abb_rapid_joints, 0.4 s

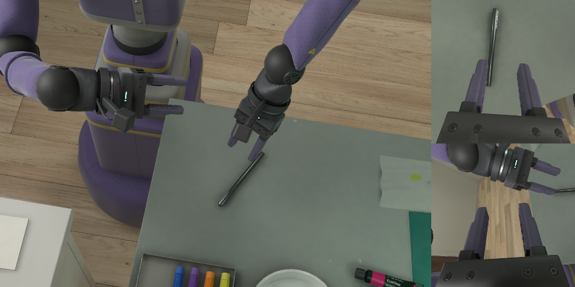R joints 48 4 -37 104 -92 74 8, 303 139 226, -25 93 -25, 70 0 -71, 34. L joints -10 126 -22 133 63 -11 -141, 307 255 97, 40 -22 -89, -48 -88 0, 33. Torso joints 292. Camera 790 234 1076, -44 -3 -90, -16 99 5
T_ROB_R: MoveAbsJ [47.6,4.2,-36.9,104.0,-91.5,73.7,8.2], vmax, fine, tool0;
T_ROB_R: g_MoveTo 33.8;
T_ROB_L: MoveAbsJ [-10.3,126.2,-22.0,133.4,63.2,-11.5,-140.7], vmax, fine, tool0;
T_ROB_L: g_MoveTo 32.7;
Set_torso [291.7];

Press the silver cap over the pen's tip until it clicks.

T_ROB_R: MoveAbsJ [47.6,4.2,-36.9,104.1,-91.6,73.7,8.3], vmax, fine, tool0;
T_ROB_L: MoveAbsJ [-10.0,127.2,-22.3,133.8,63.7,-10.9,-140.6], vmax, fine, tool0;
